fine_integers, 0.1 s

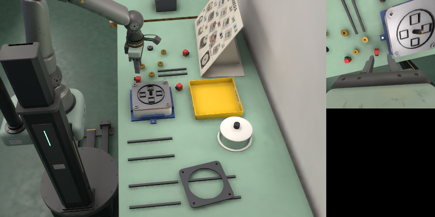R 88 -362 905, -1 0 -100, -99 16 0, 38. Base. Camera -1079 -398 1912, 67 -3 -74, -8 -100 -3
8771,-36162,90500,20263,-23913,1,3813,0,0,0

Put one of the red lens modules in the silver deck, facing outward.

10361,-35589,88100,19898,-24330,-19,3813,0,2,0
